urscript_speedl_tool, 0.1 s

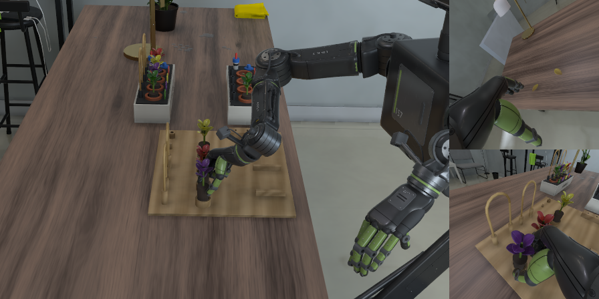R -23 941 1495, -46 86 -21, -39 2 92, 29, tips 14 16 124, 15 77 125, 6 44 74, -10 40 66, -21 39 59. L 301 750 978, 0 100 0, 87 0 49, 96, tips 15 12 123, 21 -106 124, 4 -106 125, -13 -107 122, -28 -104 102. Base. Camera 1008, 1 49 87, 100 -3 0

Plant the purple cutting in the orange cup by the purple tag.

speedl(in_tool([0.000, 0.000, 0.000, 0.00, 0.00, 0.00]), a=5) # right
rq_move(178) # right
set_thumb([0.000, 0.000, 0.000]) # right
set_index([0.000, 0.000, 0.000]) # right
set_middle([0.000, 0.000, 0.000]) # right
set_ring([0.000, 0.000, 0.000]) # right
set_little([0.000, 0.000, 0.000]) # right
speedl(in_tool([0.000, 0.000, 0.000, 0.00, 0.00, 0.00]), a=5) # left
rq_move(0) # left
set_thumb([0.000, 0.000, 0.000]) # left
set_index([0.000, 0.000, 0.000]) # left
set_middle([0.000, 0.000, 0.000]) # left
set_ring([0.000, 0.000, 0.000]) # left
set_little([0.000, 0.000, 0.000]) # left
set_base([0.000, 0.000, 0.00])
